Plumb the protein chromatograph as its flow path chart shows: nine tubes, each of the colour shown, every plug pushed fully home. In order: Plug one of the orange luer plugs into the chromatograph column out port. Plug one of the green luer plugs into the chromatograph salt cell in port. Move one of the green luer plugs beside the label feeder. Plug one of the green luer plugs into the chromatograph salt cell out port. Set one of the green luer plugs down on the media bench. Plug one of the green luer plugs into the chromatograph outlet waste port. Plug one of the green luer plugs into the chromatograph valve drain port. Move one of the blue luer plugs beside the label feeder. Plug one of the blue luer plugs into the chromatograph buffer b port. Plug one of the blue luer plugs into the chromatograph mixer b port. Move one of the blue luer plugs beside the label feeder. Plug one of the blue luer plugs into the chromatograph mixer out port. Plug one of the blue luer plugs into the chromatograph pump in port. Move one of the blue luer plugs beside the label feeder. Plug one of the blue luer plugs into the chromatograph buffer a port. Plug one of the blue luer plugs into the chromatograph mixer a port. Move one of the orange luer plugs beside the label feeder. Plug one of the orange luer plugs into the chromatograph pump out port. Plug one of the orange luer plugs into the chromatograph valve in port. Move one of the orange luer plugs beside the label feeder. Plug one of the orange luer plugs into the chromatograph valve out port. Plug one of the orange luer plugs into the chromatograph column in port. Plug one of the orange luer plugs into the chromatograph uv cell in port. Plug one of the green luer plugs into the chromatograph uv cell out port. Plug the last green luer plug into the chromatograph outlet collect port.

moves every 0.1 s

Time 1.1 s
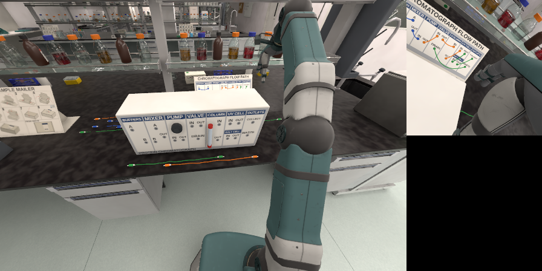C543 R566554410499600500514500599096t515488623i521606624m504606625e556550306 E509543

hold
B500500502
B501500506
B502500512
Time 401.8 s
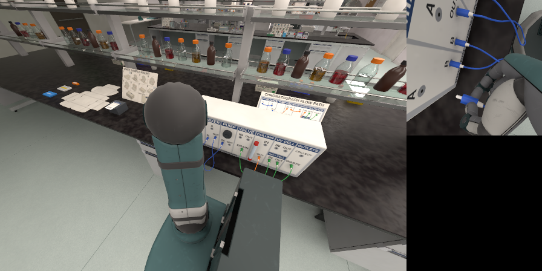C545 R481640397459548578548584474001t517534606i519556608m507545562e491532297 E434546

hold
hold
hold
hold
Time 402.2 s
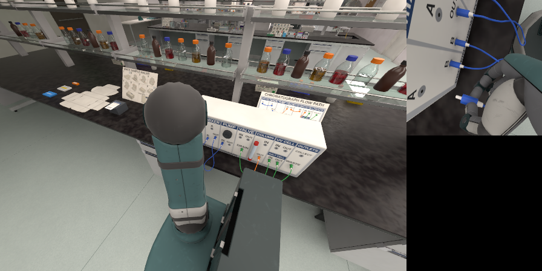C545 R481640397459548578548584474001t517534606i519556608m507545562e491532297 E434546

hold
hold
hold
hold
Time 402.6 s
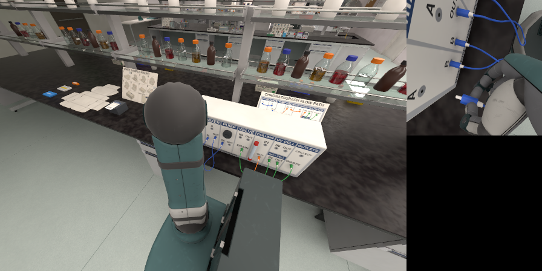C545 R481640397459548578548584474001t517534606i519556608m507545562e491532297 E434546

hold
hold
hold
hold
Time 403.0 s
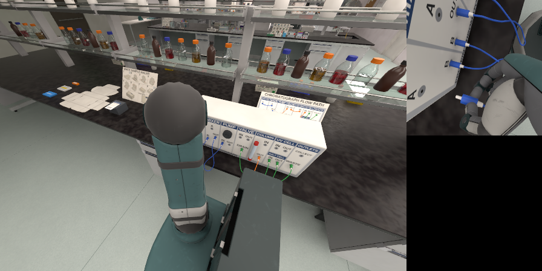C545 R481640397459548578548584474001t517534606i519556608m507545562e491532297 E434546

hold
hold
hold
hold
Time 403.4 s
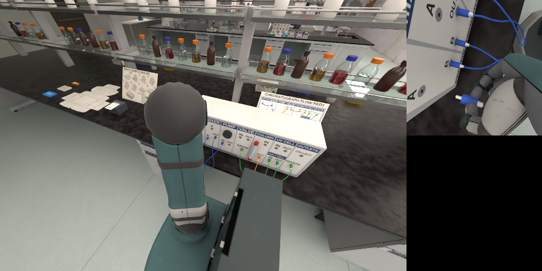C545 R481640397459548578548584474001t517534606i519556608m507545562e491532297 E434546

hold
hold
hold
hold
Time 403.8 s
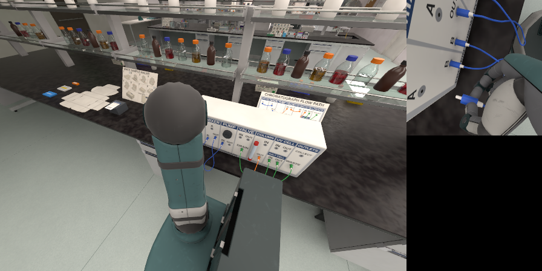C545 R481640397459548578548584474001t517534606i519556608m507545562e491532297 E434546

hold
hold
hold
hold
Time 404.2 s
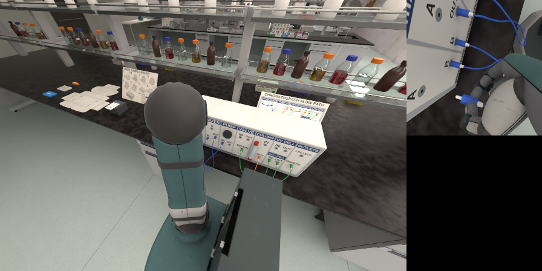C545 R481640397459548578548584474001t517534606i519556608m507545562e491532297 E434546

hold
hold
hold
hold
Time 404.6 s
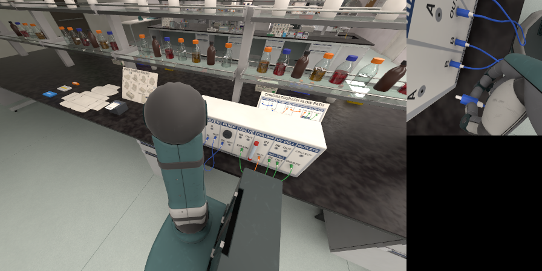C545 R481640397459548578548584474001t517534606i519556608m507545562e491532297 E434546

hold
R501500507499500500500
R502500514498499499500
R503500519497499499500
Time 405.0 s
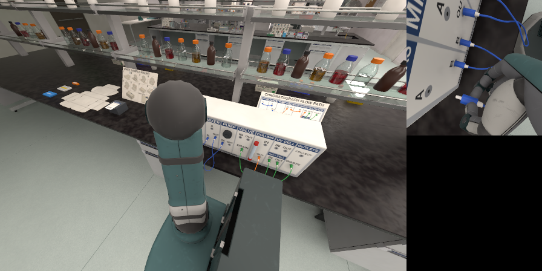C545 R482640401459550576549583472001t517534606i519556608m507545562e491533299 E434546

R504500520497499499500
R505500518497500499500
R505500515498500499500
R504500511
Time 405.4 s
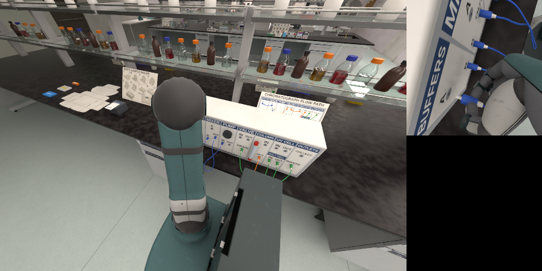C545 R484640408459553574550581469001t517534606i519556608m507545562e491534306 E434546

R503499507
hold
R501500501
hold
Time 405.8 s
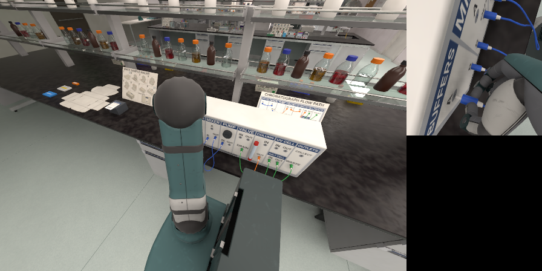C545 R484640409460553574551581470001t517534606i519556608m507545562e491535308 E434546

hold
hold
hold
hold
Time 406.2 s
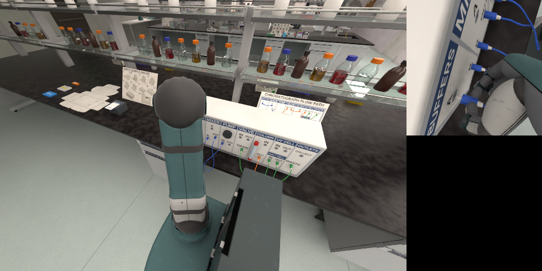C545 R484640409460553574551581470001t517534606i519556608m507545562e491535308 E434546

hold
hold
hold
hold
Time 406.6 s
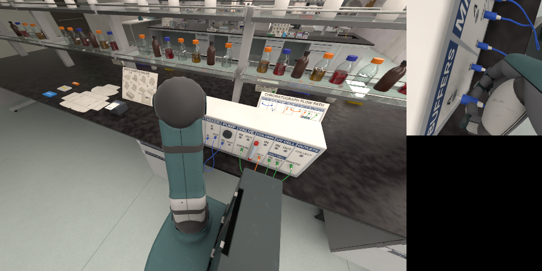C545 R484640409460553574551581470001t517534606i519556608m507545562e491535308 E434546

hold
hold
hold
hold
R501501501
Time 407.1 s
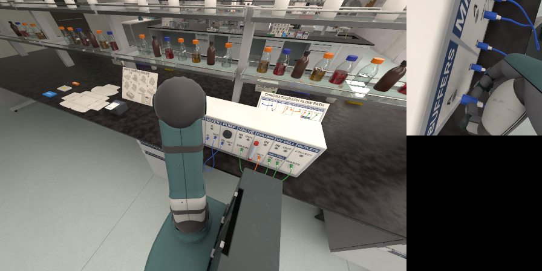C545 R484640409460553574551581470001t517534606i519556608m507545562e491535308 E434546

hold
R501500502
R501499503
R501500503
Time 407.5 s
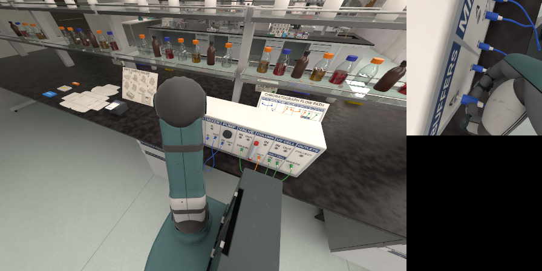C545 R485640410460553574551581470001t517534606i519556608m507545562e491535309 E434546

R501500502
Rt502509495i501490494m500500501
Rt503511494i502488493
R500500501499500500500t503513493i503487492
